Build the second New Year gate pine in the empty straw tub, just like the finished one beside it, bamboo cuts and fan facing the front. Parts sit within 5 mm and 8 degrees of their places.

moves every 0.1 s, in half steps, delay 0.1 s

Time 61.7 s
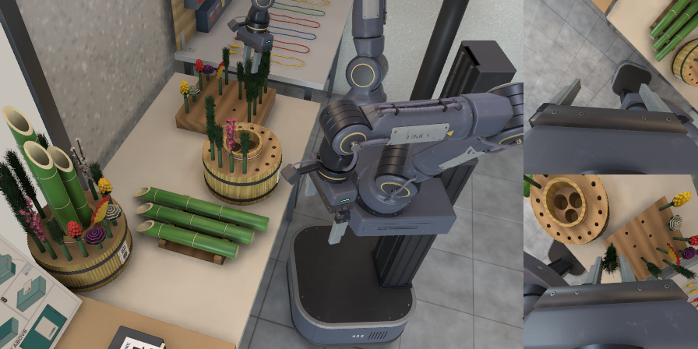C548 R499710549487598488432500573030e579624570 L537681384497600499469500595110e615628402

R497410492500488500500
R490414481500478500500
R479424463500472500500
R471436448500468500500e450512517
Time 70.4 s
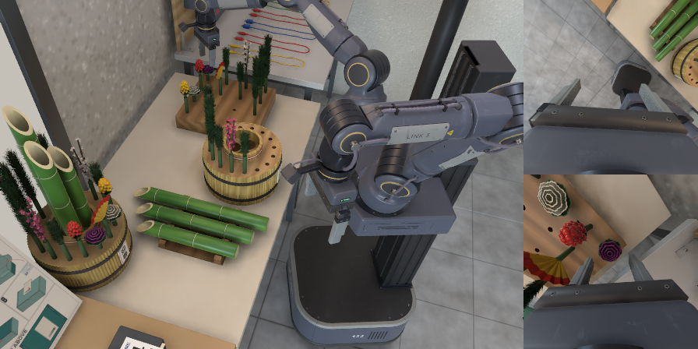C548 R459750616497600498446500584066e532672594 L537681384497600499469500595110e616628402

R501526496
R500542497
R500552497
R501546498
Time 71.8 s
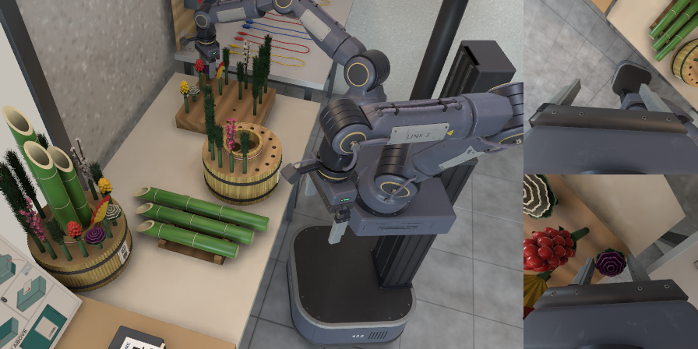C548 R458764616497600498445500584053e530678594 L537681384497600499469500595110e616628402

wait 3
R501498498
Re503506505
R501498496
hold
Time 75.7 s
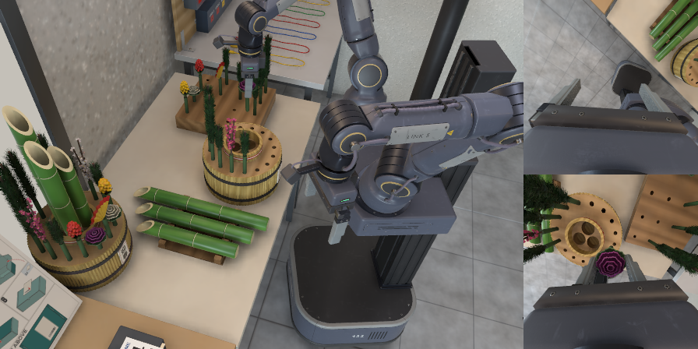C548 R500713521497600500495500600051e560628568 L537681384497600499469500595110e615628402

R544508408497514500500
R545510406497512500500
R542512409500512500500
R541520414500512500500
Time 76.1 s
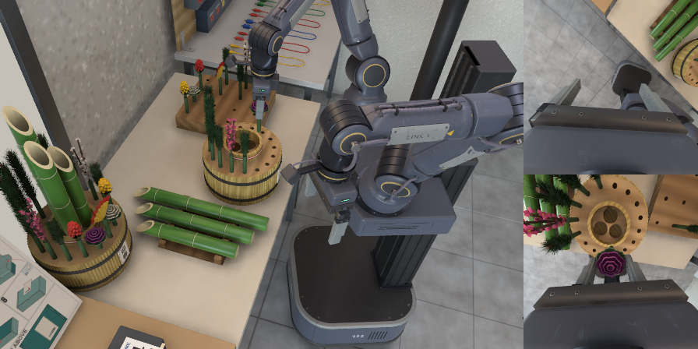C548 R509716500496600500505500600051e554628561 L537681384497600499469500595110e615628402

R534526428498510499500
R523530456498508499500
R510530482
R505518497499502502500
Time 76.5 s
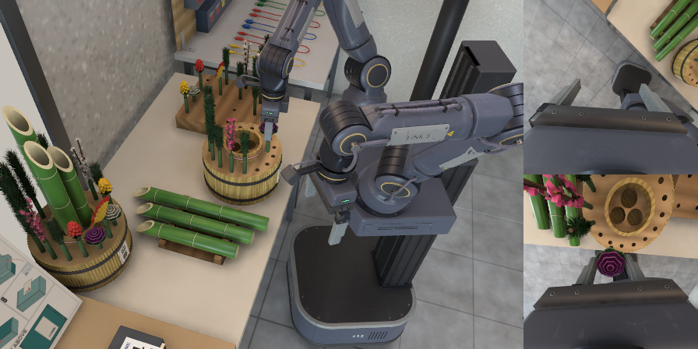C548 R514722487497600501512499599051e547629551 L537681383497600499469500595110e615628402

hold
R502498501
hold
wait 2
R502500504
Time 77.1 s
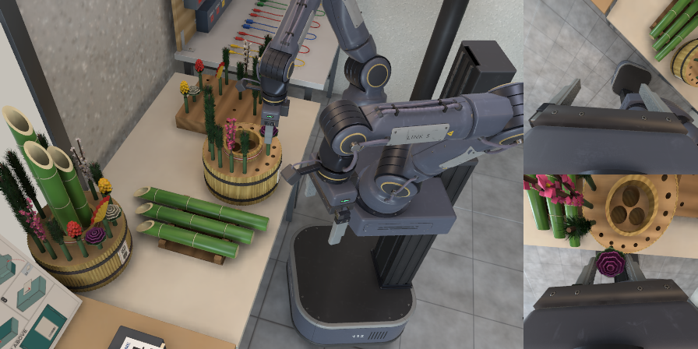C548 R514723487496600500512500599051e546630550 L537681384497600499469500595110e615628402

Re496504507
R502498504
hold
hold
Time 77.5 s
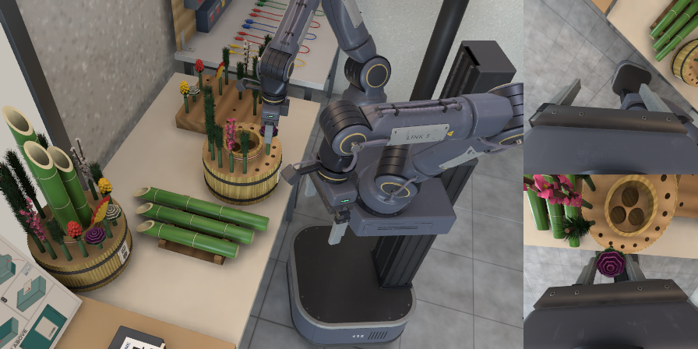C548 R514723487496600501512500599051e546630551 L537681384497600499469500595110e615628402

hold
R502510501
R504524501
R504536501
R503544500
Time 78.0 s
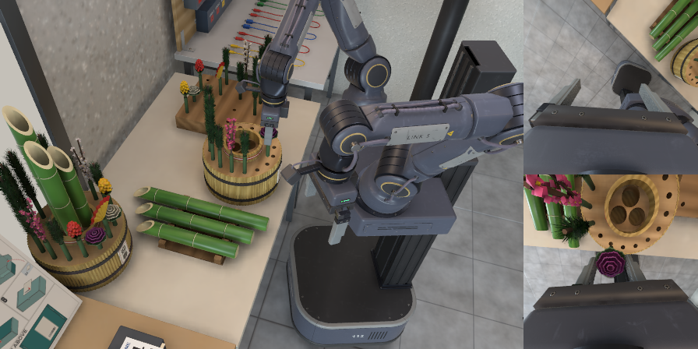C548 R515726487497600501512500599051e545631550 L537681384497600499469500595110e615628402

R502544501
R503544503
R502542501
R500544503
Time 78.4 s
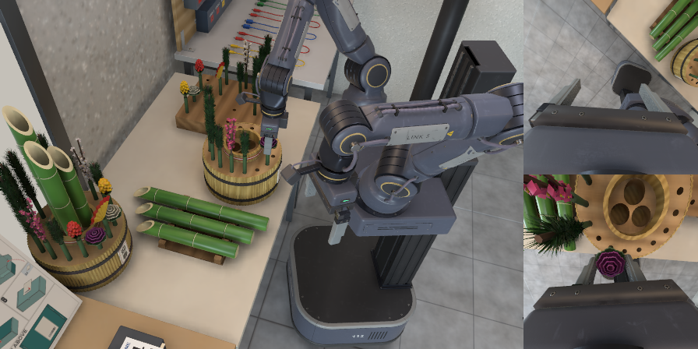C548 R515736487497600501512500599051e540633547 L537681384497600499469500595110e615628402

R500538503
R503528503
R503514503
hold
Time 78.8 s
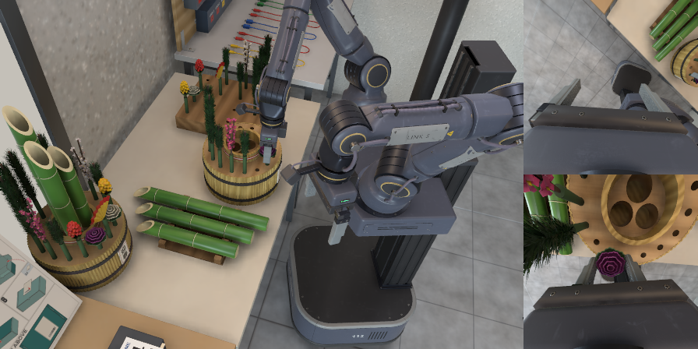C548 R514744487497600500512500599051e536636544 L537681384497600499469500595110e615628402

hold
R502498501500500500509
hold
hold
hold
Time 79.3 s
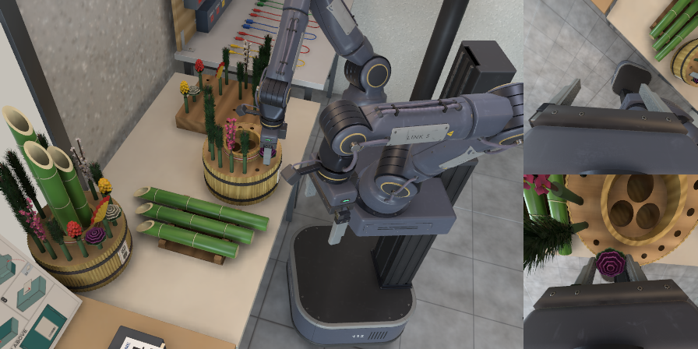C548 R514745487496600500512500599060e536636544 L537681384497600499469500595110e615628402

hold
R503488503
R503474503
R503458503
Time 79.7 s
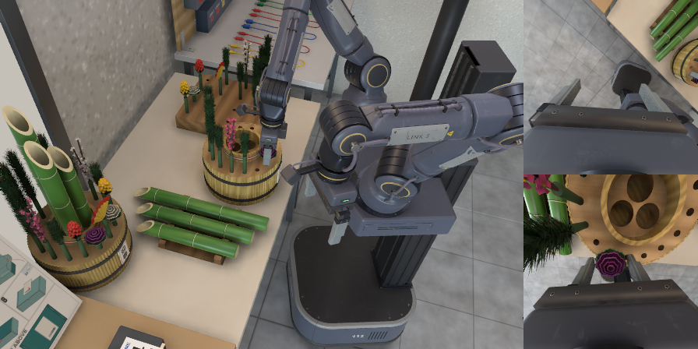C548 R514744487497600500512500599060e536636545 L537681384497600499469500595110e615628402

R503446500
R503434500e527484524
R502428504500500500493
R490432526
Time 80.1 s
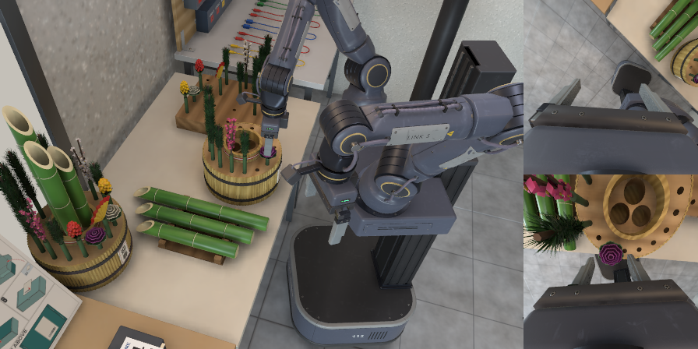C548 R515732487496600500512500599060e542632549 L537681384497600499469500595110e615628402

R476440551500500503500
R462464576
R452490594500500503500
R451504598500500503500
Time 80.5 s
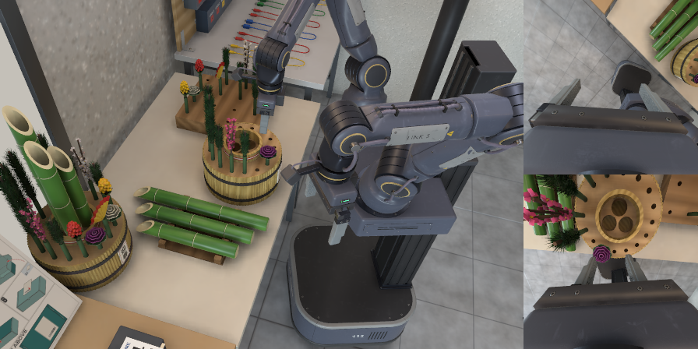C548 R510720497495600500512500599053e551629557 L538681384497600499469500595110e615628402

R450506600502500504500
R450508600502500504500
R451506595502500504500
R450506600502500504500
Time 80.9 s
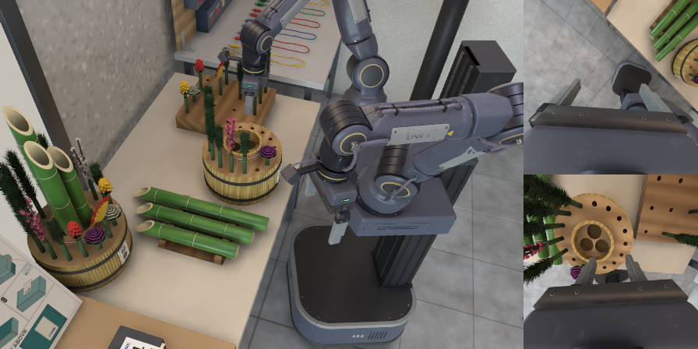C548 R499722518493600500512500599053e555629565 L537681384497600499469500595110e615628402

R448506598500500506500
R450506597e498514530
R451506598502500504500
R451506598
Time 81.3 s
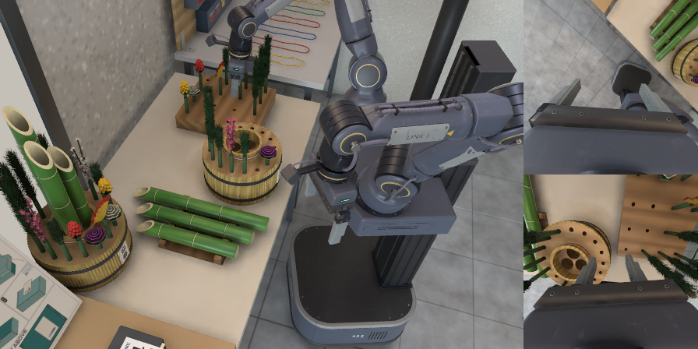C548 R487723539490600501512501599053e556631571 L537681384497600499469500595110e615628402

R450506597502500504500
R450506597
R451506595500502506500
R451506595
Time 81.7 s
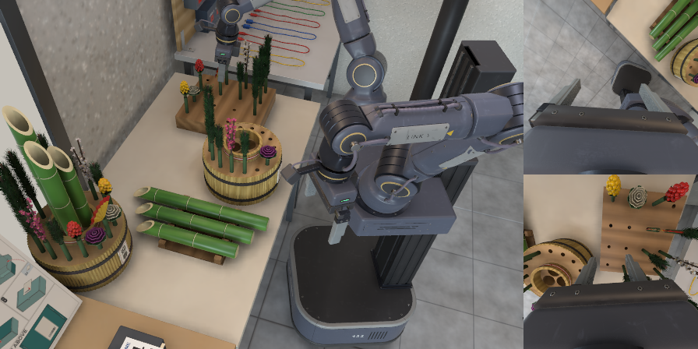C548 R476725561488599501512500599053e553635576 L537681384497600499469500595110e615628402

R451506598502500504500
R450506597502500504500
R450508597e469546532
R452514591502500504500
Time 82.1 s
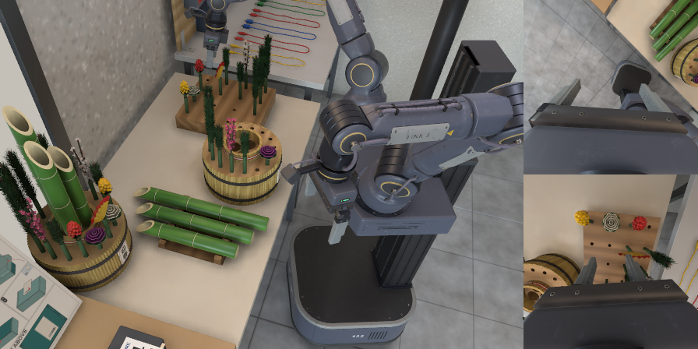C548 R465726582485599502512500599053e547642581 L537681384496600499469500595110e615628402

R458522578
R474528551500500503500
R489530522500500503500
R495518506
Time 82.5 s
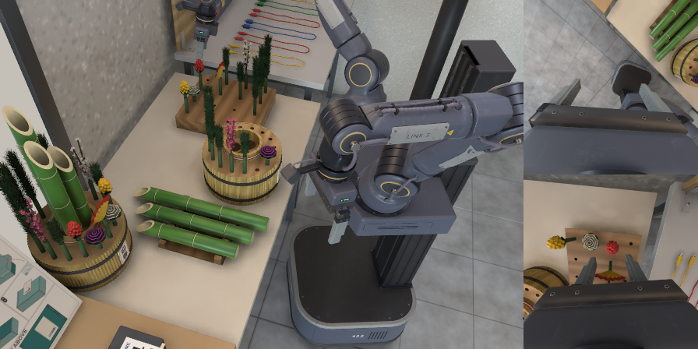C548 R456731598484599502512500599053e540652587 L537681384497600499469500595110e616628402

R500506500
R501498498
hold
hold
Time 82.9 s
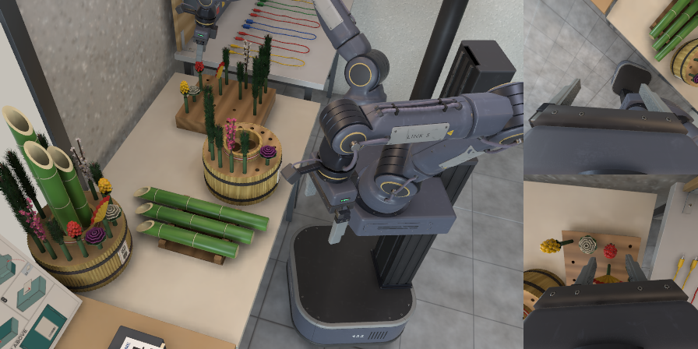C548 R455734599483599502512500599053e539654587 L537681384497600499469500595110e616628402

hold
R503498497
hold
hold
R501498498
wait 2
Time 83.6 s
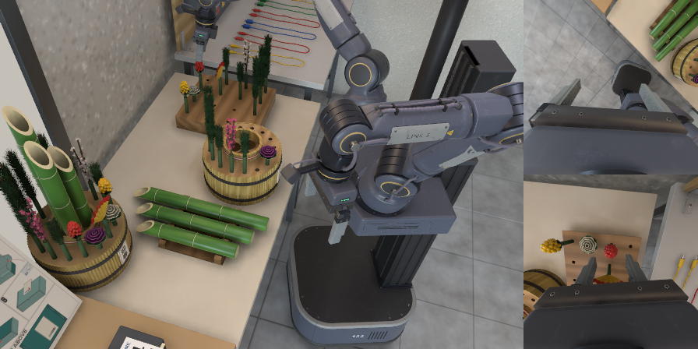C548 R455734599483599502512500599053e539653587 L537681384497600499469500595110e616628402

R500512500
R497526500
R494544500
R493550502
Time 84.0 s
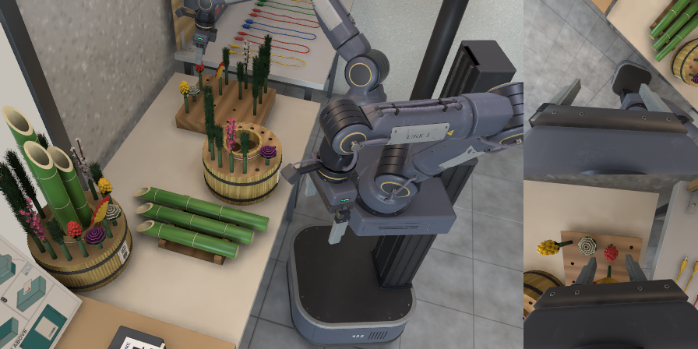C548 R454738599483599502512500599053e538655587 L537681384497600499469500595110e616628402

R493546502
R496534502
R500516500
R501504498
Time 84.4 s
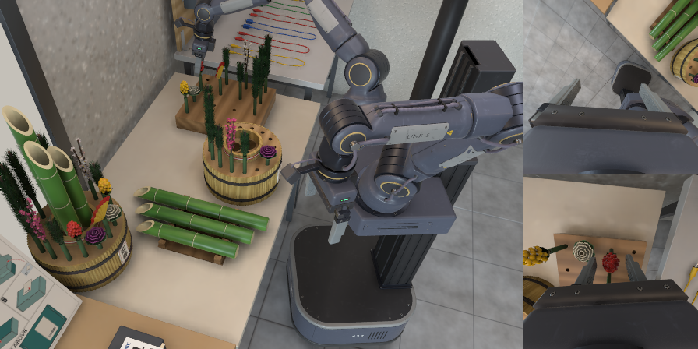C548 R453747599483599502512500599053e535660588 L537681384497600499469500595110e616628402

hold
R501498498500500500475
hold
hold
hold
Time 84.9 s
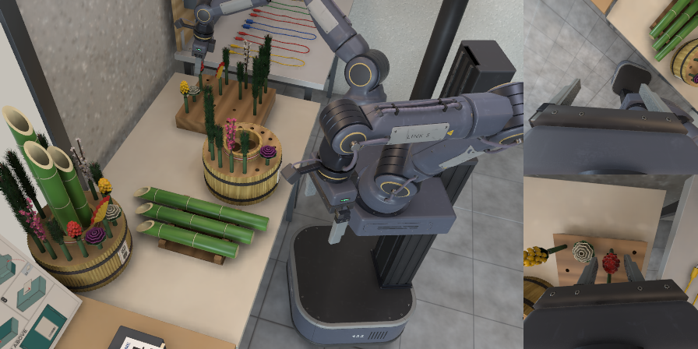C548 R453747599483599502512500599033e535660588 L537681384497600499469500595110e616628402

hold
hold
hold
R502498501500500500497
hold
R503498500
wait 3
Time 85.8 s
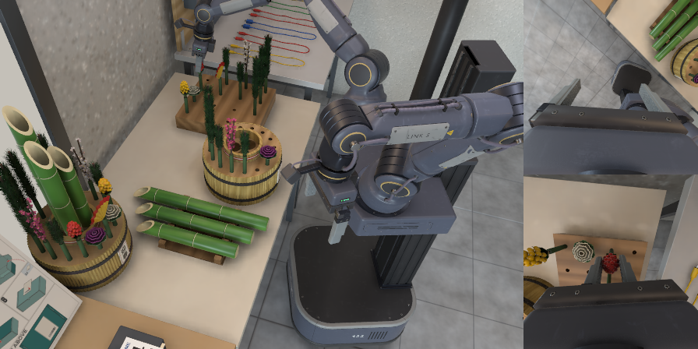C548 R453747599483599502512500599030e535660588 L537681384497600499469500595110e616628402

R502484501
R502470501
R503452500
R503440497
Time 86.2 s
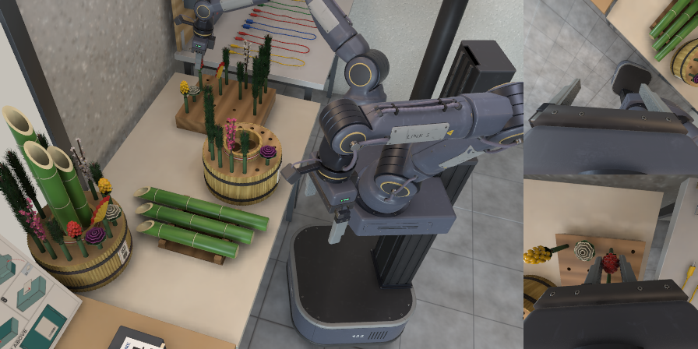C548 R453742599483599502512500599030e536658587 L537681384497600499469500595110e616628402

R501426498
R500416500
R503408497e515478492
R505402491
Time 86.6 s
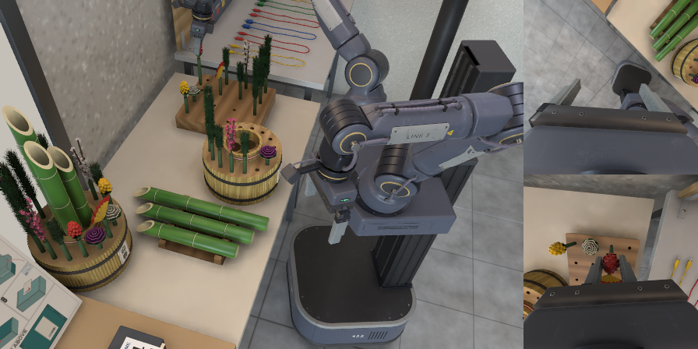C548 R453724599483599502512500599030e539652585 L537681384497600499469500595110e616628402

R513400479500498500500
R520408459500496500500
R530426439500496500500
R537448421500496500500
